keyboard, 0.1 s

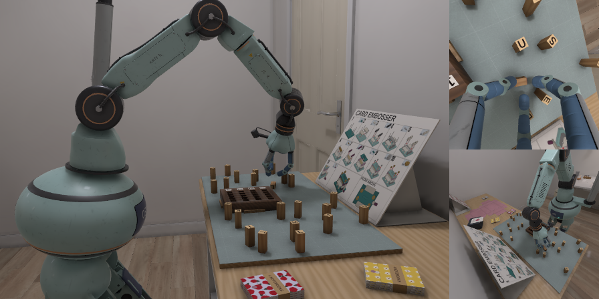R 158 294 1186, -18 93 32, 74 -9 67, 28, tips 0 -22 147, 19 12 147, -19 11 146. Base. Camera 364, -1 18 98, 100 3 0

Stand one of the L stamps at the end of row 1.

> s1 i1 e10 j4
